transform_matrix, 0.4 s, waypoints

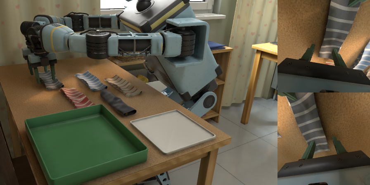R 623 -180 34, -7 0 -100, 99 15 -7, 57. L 600 -52 35, -7 0 -100, -98 -16 7, 57. Base. Camera 679 1203 506, -37 -84 -40, -92 38 5
right matrix: -0.149 0.986 -0.074 0.623 0.989 0.149 0.000 -0.180 0.011 -0.073 -0.997 0.034; gripper: 0.057
left matrix: 0.158 -0.985 -0.074 0.600 -0.987 -0.159 0.000 -0.052 -0.011 0.073 -0.997 0.035; gripper: 0.057
base: 0.000 0.000 0.000

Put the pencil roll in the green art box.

right matrix: -0.149 0.987 -0.051 0.627 0.989 0.150 0.009 -0.179 0.016 -0.049 -0.999 0.037; gripper: 0.060
left matrix: 0.158 -0.986 -0.050 0.604 -0.987 -0.159 0.008 -0.052 -0.016 0.049 -0.999 0.038; gripper: 0.060
